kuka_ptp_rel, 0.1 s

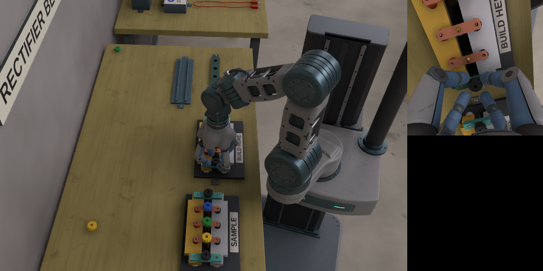R joints 23 86 -7 141 0 46 -154, 137 -286 72, 0 1 -100, 71 70 0, 34, tips 0 -27 157, 26 0 158, 0 26 157, -26 0 157. Torso joints 582. Base. Camera 959 -83 1122, -64 -19 -75, -30 96 1

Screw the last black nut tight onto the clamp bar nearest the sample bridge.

PTP_REL {A1 0.24, A2 -0.16, A3 0.24, A4 -0.01, A5 -0.06, A6 -0.11, A7 -3.57}
GRIP(33.7)
